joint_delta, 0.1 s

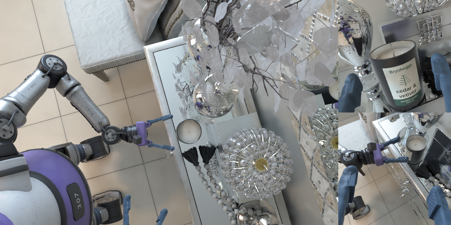R joints 58 31 -35 133 -106 89 36, 397 -55 303, 34 67 -65, 76 -61 -23, 100. L joints 25 41 -64 116 -50 -51 -90, 525 134 96, 97 -22 -2, -22 -97 0, 100. Torso joints 235. Camera 516 115 1175, 2 8 -100, 96 -27 0

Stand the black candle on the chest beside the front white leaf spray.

L523472504445505526507500
